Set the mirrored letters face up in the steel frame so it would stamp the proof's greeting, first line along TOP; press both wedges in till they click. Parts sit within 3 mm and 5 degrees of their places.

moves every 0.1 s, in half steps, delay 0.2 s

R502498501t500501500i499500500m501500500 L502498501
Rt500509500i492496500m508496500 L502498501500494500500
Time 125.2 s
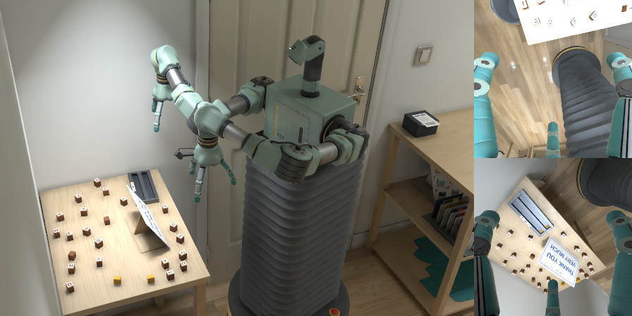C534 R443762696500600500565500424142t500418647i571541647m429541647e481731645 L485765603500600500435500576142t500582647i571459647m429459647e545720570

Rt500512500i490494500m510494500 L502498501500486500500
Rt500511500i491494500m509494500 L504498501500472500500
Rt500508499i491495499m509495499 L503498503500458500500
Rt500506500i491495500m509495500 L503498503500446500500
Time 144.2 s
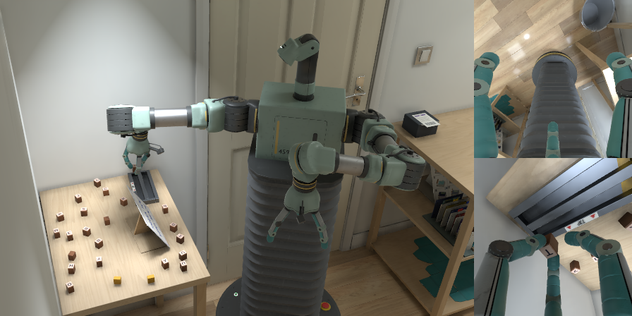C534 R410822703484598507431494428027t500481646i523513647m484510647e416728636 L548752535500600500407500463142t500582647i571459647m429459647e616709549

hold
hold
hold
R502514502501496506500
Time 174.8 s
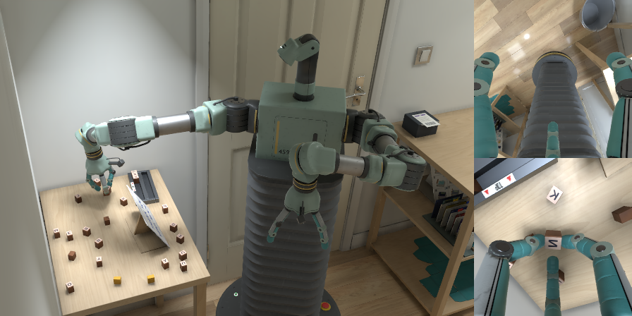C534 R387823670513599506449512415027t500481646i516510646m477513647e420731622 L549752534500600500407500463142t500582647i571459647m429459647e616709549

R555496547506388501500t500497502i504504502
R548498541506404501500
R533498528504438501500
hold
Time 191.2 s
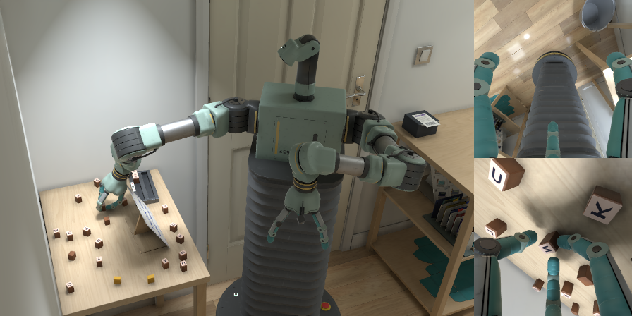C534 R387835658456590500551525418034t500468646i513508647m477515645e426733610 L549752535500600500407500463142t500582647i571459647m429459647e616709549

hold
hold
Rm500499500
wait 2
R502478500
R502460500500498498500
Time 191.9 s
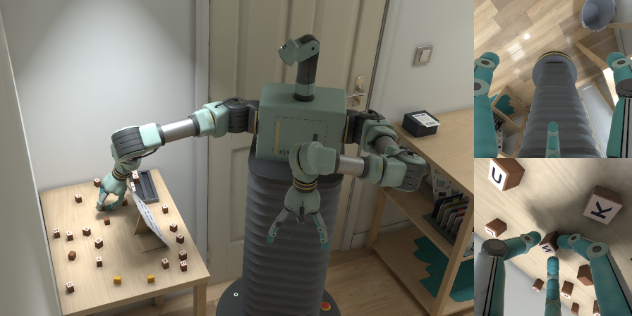C534 R387835658456590500551525418030t500473647i513508647m477513647e426733610 L549752535500600500407500463142t500582647i571459647m429459647e616709549

R500456498503484488500
R497466497507468475500e492450519
R493480494517448461500e488452528
R487488493527436453500e491468521
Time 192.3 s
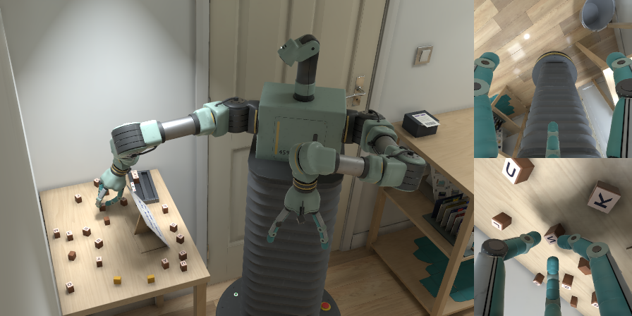C534 R387829657459591498557524421030t500473647i513508647m477513647e426729609 L549752535500600500407500463142t500582647i571459647m429459647e616709549

R485492495531430451500e508518483
R489494496532438456500e519548461
R497496495528450465500
R501496496519470479500
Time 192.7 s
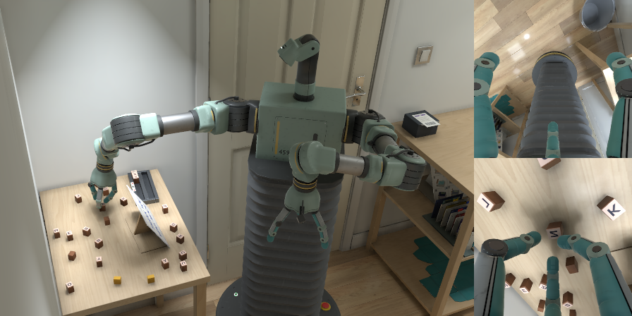C534 R385828656486599502586513452030t500473647i513508647m477513647e425724612 L549752535500600500407500463142t500582647i571459647m429459647e616709549

hold
hold
hold
R503498503
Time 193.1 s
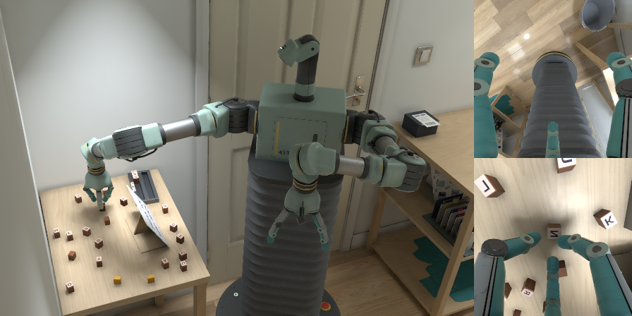C534 R385828655497599512595506469030t500473647i513508647m477513647e427730607 L549752534500600501407500463142t500582647i571459647m429459647e616709549

hold
hold
R502498498
hold
hold
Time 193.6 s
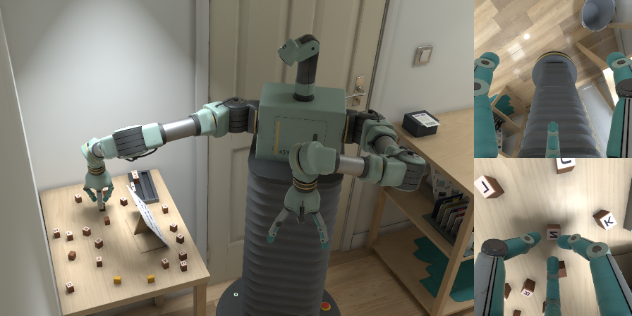C534 R385828656497599512595506469030t500473647i513508647m477513647e427730607 L549752535500600500407500463142t500582647i571459647m429459647e616709549

hold
Ri510505500
hold
Ri508505500
hold
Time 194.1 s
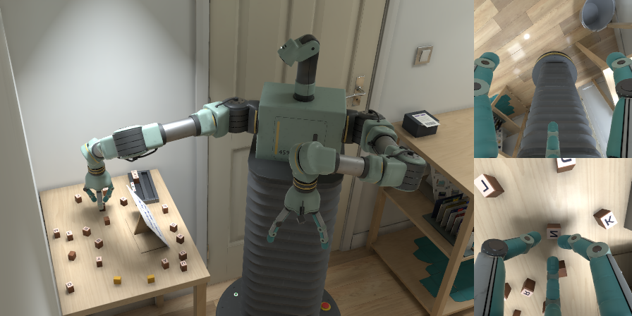C534 R385828655497599512595506469031t500473647i515509647m477513647e427730607 L549752535500600500407500463142t500582647i571459647m429459647e616709549

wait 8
R502496502
hold
hold
R503512505
R505526505500502500500
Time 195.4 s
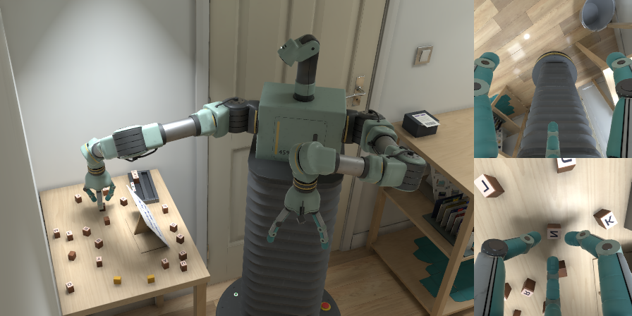C534 R385828655497599512595506469037t500473647i523513647m477513647e427730607 L549752535500600500407500463142t500582647i571459647m429459647e616709549

R505534505
R503530503
R502518500
hold
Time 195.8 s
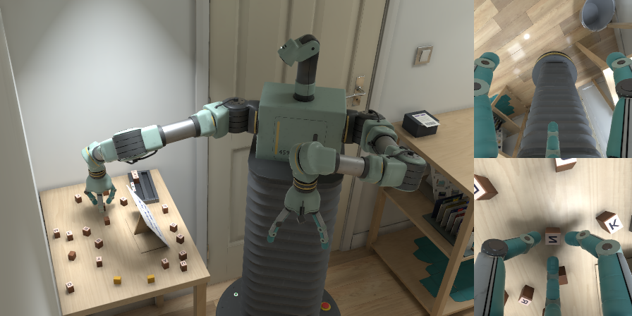C534 R385833656498599512594506468037t500473647i523513647m477513647e426733608 L549752535500600500407500463142t500582647i571459647m429459647e616709549

hold
hold
Rt500508500i494496500
hold
hold
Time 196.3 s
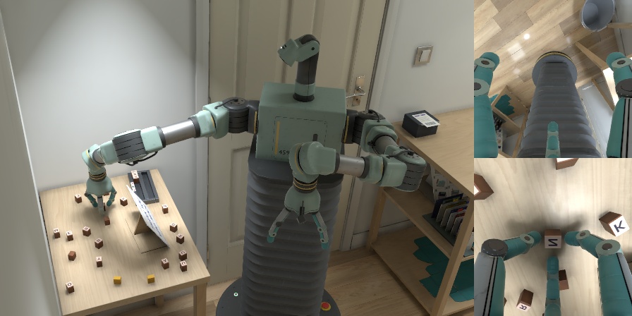C534 R385835656498599512594506468037t500473647i523513647m477513647e426735608 L549752535500600500407500463142t500582647i571459647m429459647e616709549

hold
Rt500502499i496498499
Rt500503498i495497498
Ri494496498
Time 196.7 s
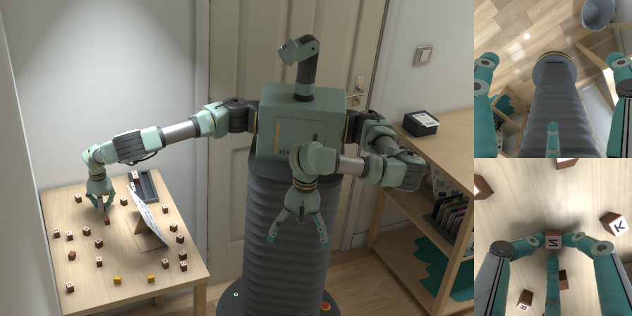C534 R385835656498599512594506468029t500480647i518511647m477513647e426735608 L549752535500600500407500463142t500582647i571459647m429459647e616709549

Rt500504498i495494497
Rt500504498i495493497
Rt500505498i496492497
hold
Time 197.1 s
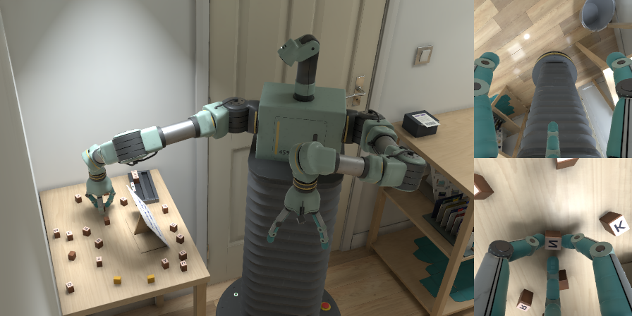C534 R385835656498599512594506468027t500480646i516511647m477513647e426735608 L549752535500600500407500463142t500582647i571459647m429459647e616709549

hold
R503476503
R505454505
R515436517500498502500
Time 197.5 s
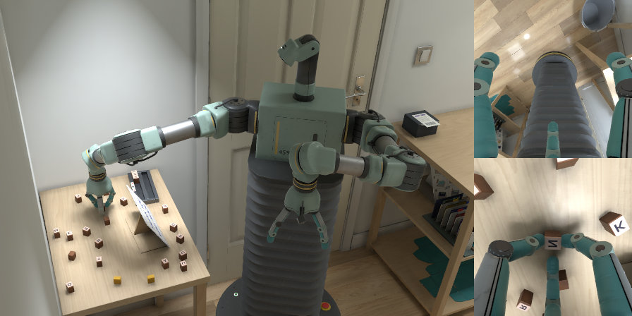C534 R385835656498599512594506468027t500480646i516510647m477513647e426735608 L549752535500600500407500463142t500582647i571459647m429459647e616709549

R529436537499496504500
R551454566499492506500
R570476593498488508500
R583494610498484510500
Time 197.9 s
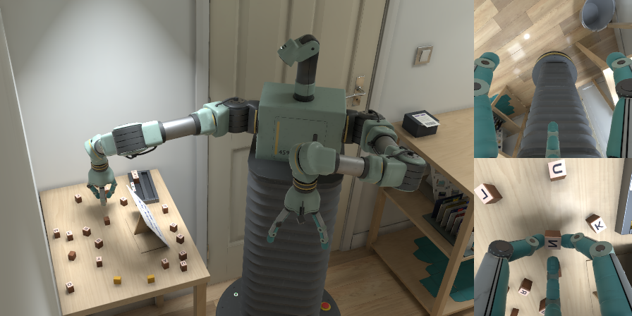C534 R388825659496599512595508469027t500480646i516510647m477513647e427728608 L549752534500600500407500463142t500582647i571459647m429459647e616709549

R586498615499484512500
R586498613499484512500
R583498608497484512500
R569504588498486508500
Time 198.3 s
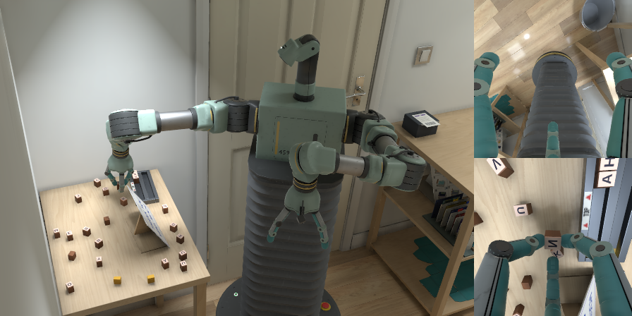C534 R401824678489599510597513478027t500480646i516510647m477513647e422722618 L549752535500600500407500463142t500582647i571459647m429459647e616709549

R551508566499488506500
R529508537
hold
hold
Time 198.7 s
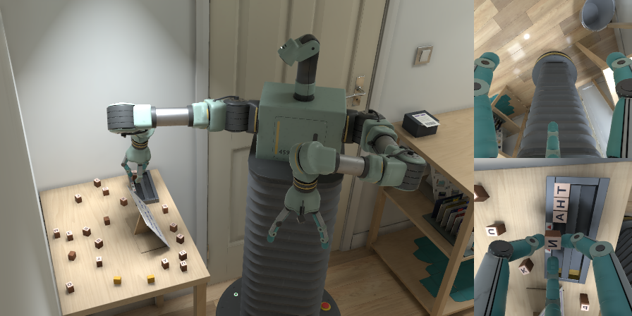C534 R412825693483598508597518485027t500480646i516510647m477513647e417725632 L549752535500600500407500463142t500582647i571459647m429459647e616709549

hold
R502510502498502502500
R501524504498504502500
R503530507
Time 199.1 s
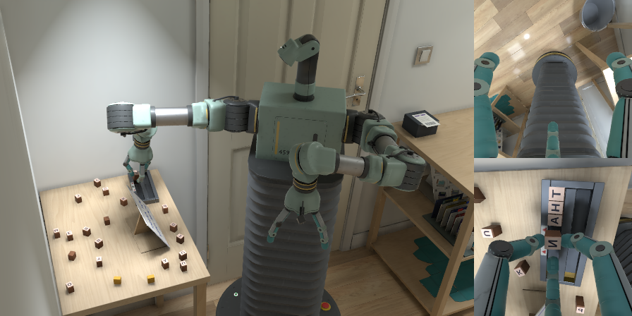C534 R413825694483598508597518486027t500480646i516510647m477513647e417726634 L549752534500600500407500463142t500582647i571459647m429459647e616709549

R501522506
R503512505
hold
R504500501500500498500
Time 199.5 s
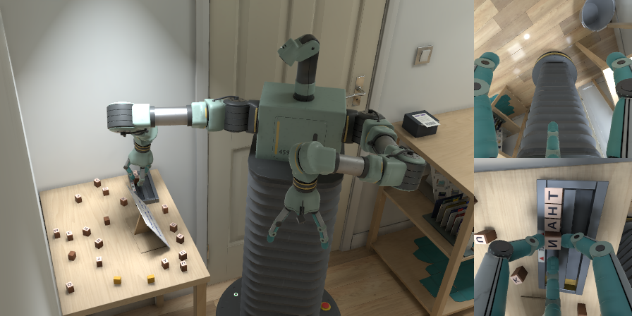C534 R413830694482598507597519484027t500480646i516510647m477513647e416727637 L549752535500600500407500463142t500582647i571459647m429459647e616709549

R502500500502500492500
R498504500503500486500
R494506501506500481500t500501500i501500500
R494508501506500481500
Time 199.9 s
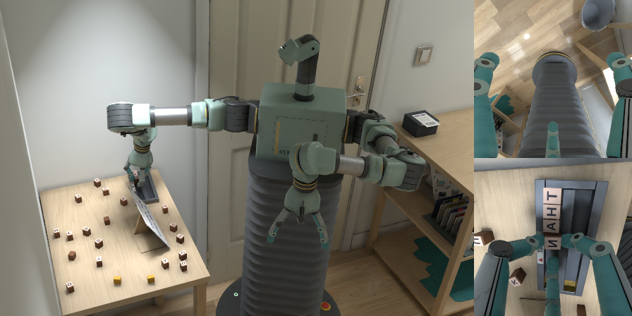C534 R413831694485599507597516484027t500480646i516510647m477513647e416728638 L549752535500600500407500463142t500582647i571459647m429459647e616709549

R495506503506500483500t500503501
R499504504t500504500i500498499
Rt500505499i498497499
Rt500505498i497496499
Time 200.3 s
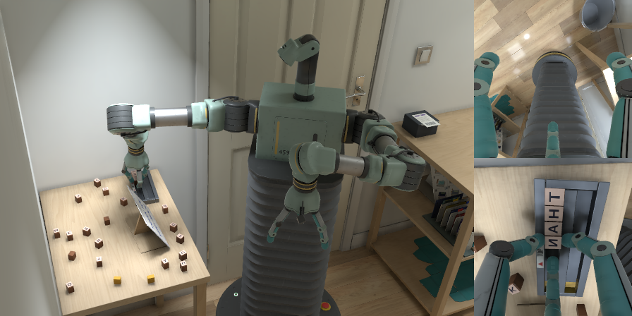C534 R412833694496599511599506484029t500480648i518511647m477513647e416728636 L549752535500600500407500463142t500582647i571459647m429459647e616709549

hold
hold
Rt500500499i500499500
Rt500499500i500500499
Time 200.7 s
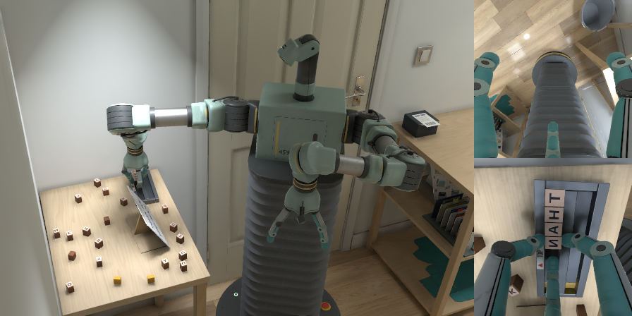C534 R412833695497599511599505484028t500481648i517511647m477513647e416728636 L549752535500600500407500463142t500582647i571459647m429459647e616709549

Rt500499500i502501500m499501500
R502494502t500498500i503501500m497502500
R502478502t500496500i504502500m496502500
R501460496t500492500i505502500m496502500
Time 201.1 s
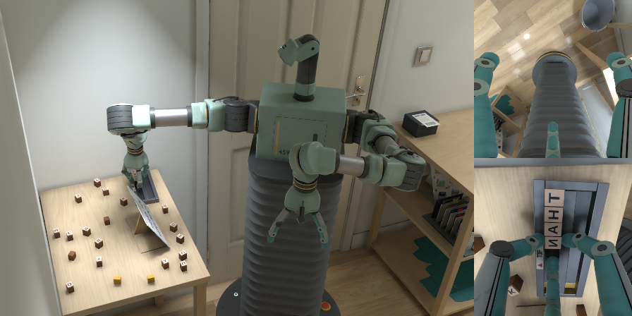C534 R412833695497599511599505484030t500479648i518511647m476514647e416728636 L549752535500600500407500463142t500582647i571459647m429459647e616709549

R497456475498500500500t500495500i503502500m499500500
R491462447494500499500t500498499m502499500
R476478413489498496500m504498500
R462490392485498495500
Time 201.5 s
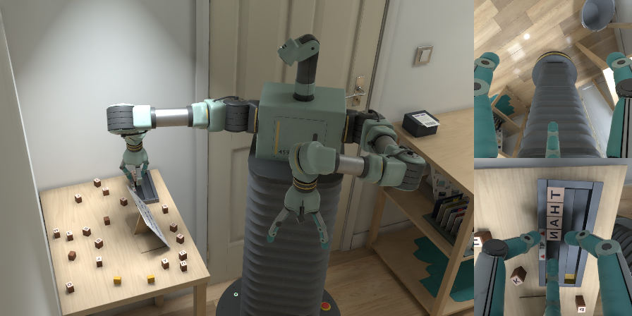C534 R411827692497599511599505484040t500473648i523513647m473515647e417726633 L549752535500600500407500463142t500582647i571459647m429459647e616709549

R464504394485498495500e518478453
R476514413486500497500i500500499
R491512449
hold
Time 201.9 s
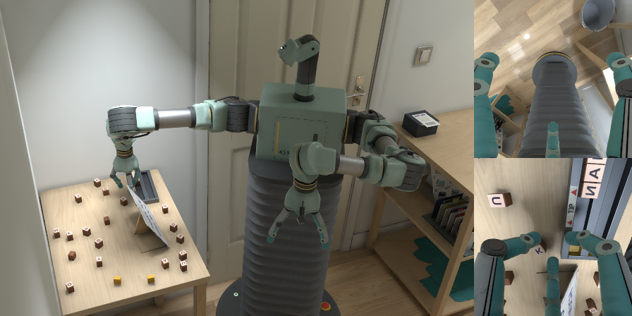C534 R405826674500600503599501485038t500473647i523514647m476514647e420722623 L549752534500600500407500463142t500582647i571459647m429459647e616709549

R503498497
hold
hold
R502512500500506500500
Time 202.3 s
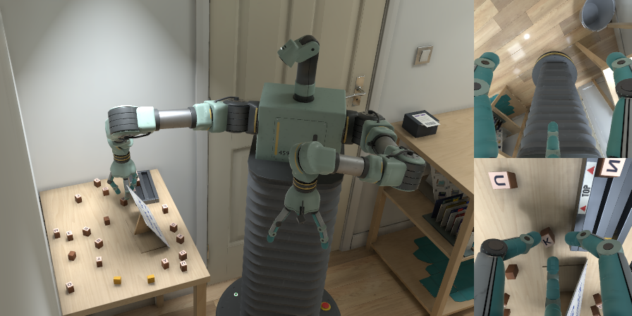C534 R405828669500600500599500485037t500473647i523514646m477513647e421721621 L549752535500600500407500463142t500582647i571459647m429459647e616709549

R502528498500512500500
R502536500500512500500
R502530502
R502518502
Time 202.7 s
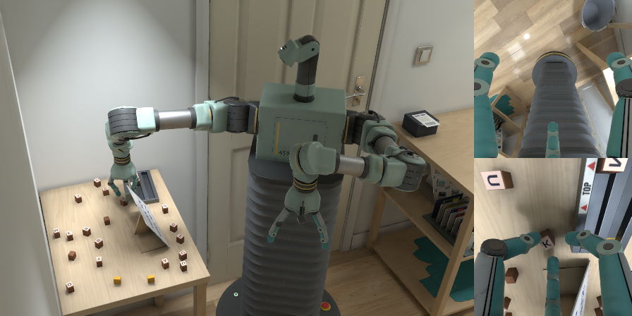C534 R405831669500600500598500481037t500473647i523514646m477513647e421723621 L549752535500600500407500463142t500582647i571459647m429459647e616709549

hold
hold
hold
Rt500508500m507496500
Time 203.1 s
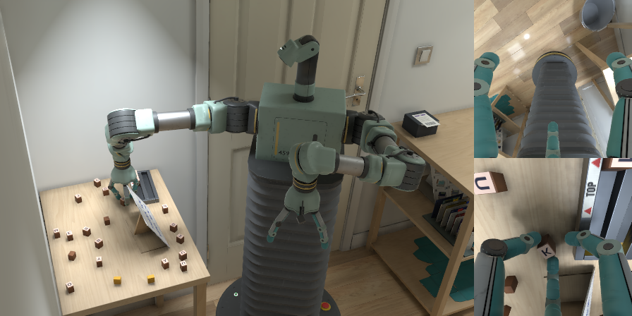C534 R405835669500600500598500479037t500473647i523514646m477513647e420725623 L549752535500600500407500463142t500582647i571459647m429459647e616709549

hold
Rt500506500
hold
Rt500502499m503498499
Rt500503499m505497498
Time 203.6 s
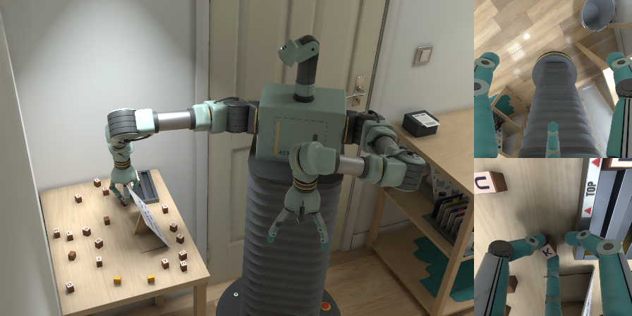C534 R405835669500600500598500479029t500480647i523514646m482511647e420725623 L549752535500600500407500463142t500582647i571459647m429459647e616709549

Rt500504499m506496498
Rt500504499m506494497
Rt500505499m505493497
Rm504492497
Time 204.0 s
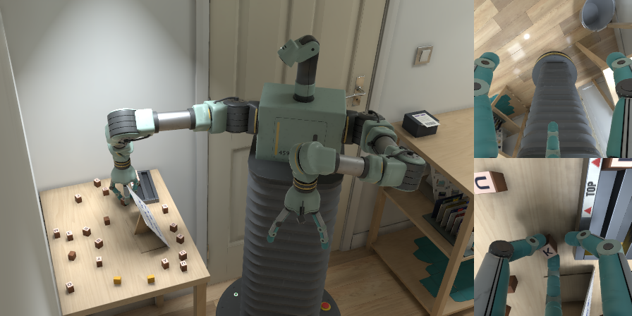C534 R405835669500600500598500479028t500480647i523514646m484511647e420725623 L549752535500600500407500463142t500582647i571459647m429459647e616709549

hold
hold
R502476500
R502454502500502500500
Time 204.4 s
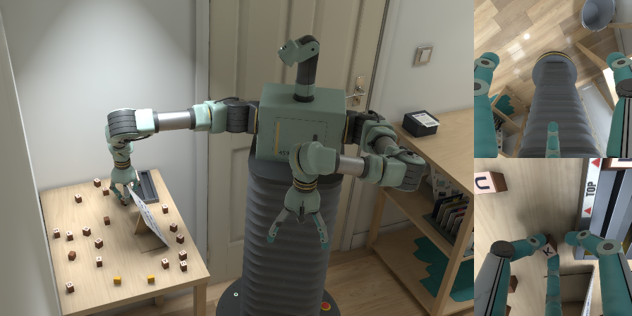C534 R405834669500600500598500479027t500480647i523514646m484510647e420725623 L549752535500600500407500463142t500582647i571459647m429459647e616709549

R500438510498516500500
R502438521498538498500
R505456534497570497500
R510478539495596497500
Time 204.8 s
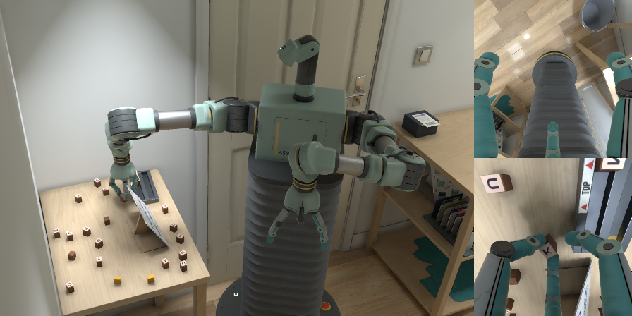C534 R404829669500600500597500477027t500480648i523514646m484510647e421722621 L549752535500600500407500463142t500582647i571459647m429459647e616709549

R517494543493612496500
R522498542492618498500
R524496540492620498500
R526496538494620501500
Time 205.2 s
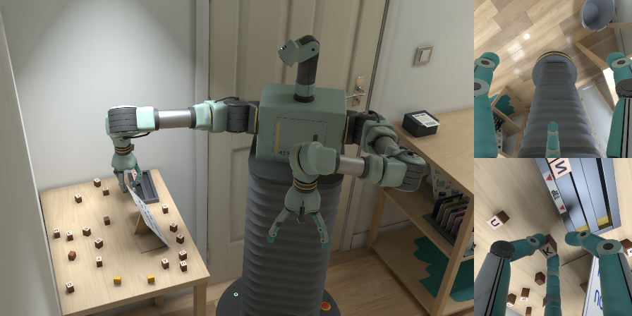C534 R406823675501600497573497432027t500480648i523514646m484510647e420722624 L549752535500600500407500463142t500582647i571459647m429459647e616709549

R525496536493618503500
R527498536493618503500
R525498536493618505500
R525498536495614505500e494504519
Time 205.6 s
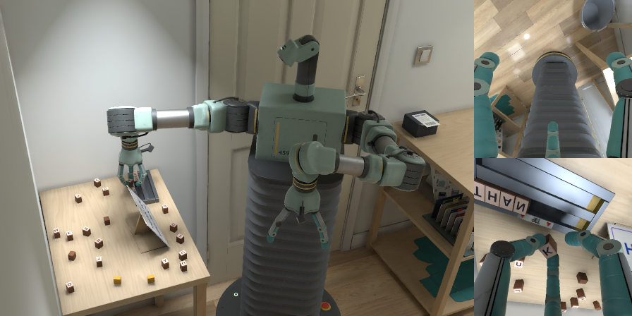C534 R410823682497600493508493401027t500480648i523514646m484510647e418725629 L549752535500600500407500463142t500582647i571459647m429459647e616709549

R520502531497594503500
R516506522497570503500
R512508513500540502500
hold
